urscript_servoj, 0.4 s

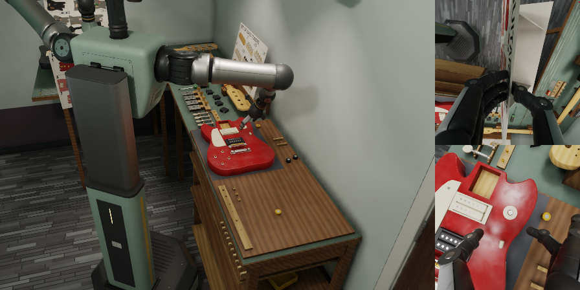R joints 80 73 -110 94 -38 10 138, 515 -385 102, 24 38 -90, 89 -45 5, 75, tips 0 -53 145, 23 102 129, 0 40 142, -23 102 129. L joints 158 63 -147 118 -84 22 -3, 434 413 401, 5 5 -100, 72 69 8, 0, tips 0 9 144, 23 -7 146, 0 -6 146, -23 -6 145. Torso joints 866. Base. Camera -1059 -747 1122, 77 26 -59, 33 -94 2
servoj([1.3924, 1.2688, -1.9281, 1.6473, -0.6712, 0.1820, 2.4080]) # right
rq_move(103) # right
set_thumb([0.000, -0.053, 0.145]) # right
set_index([0.023, 0.102, 0.129]) # right
set_middle([0.000, 0.040, 0.142]) # right
set_ring([-0.023, 0.102, 0.129]) # right
servoj([2.7552, 1.0912, -2.5577, 2.0643, -1.4724, 0.3809, -0.0539]) # left
rq_move(255) # left
set_thumb([0.000, 0.009, 0.144]) # left
set_index([0.023, -0.007, 0.146]) # left
set_middle([0.000, -0.006, 0.146]) # left
set_ring([-0.023, -0.006, 0.145]) # left
set_torso([0.866])
set_base([0.000, 0.000, 0.0000])

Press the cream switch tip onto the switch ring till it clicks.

servoj([1.2049, 1.4003, -1.9108, 1.6790, -0.2817, 0.2860, 2.5322]) # right
rq_move(162) # right
set_thumb([0.000, -0.039, 0.136]) # right
set_middle([0.000, 0.023, 0.130]) # right
set_ring([-0.023, 0.103, 0.129]) # right
servoj([2.7555, 1.0895, -2.5567, 2.0648, -1.4726, 0.3800, -0.0525]) # left
set_thumb([0.000, -0.013, 0.131]) # left
set_index([0.023, 0.007, 0.139]) # left
set_middle([0.000, 0.007, 0.139]) # left
set_ring([-0.023, 0.009, 0.138]) # left
set_base([0.000, 0.000, -0.0001])
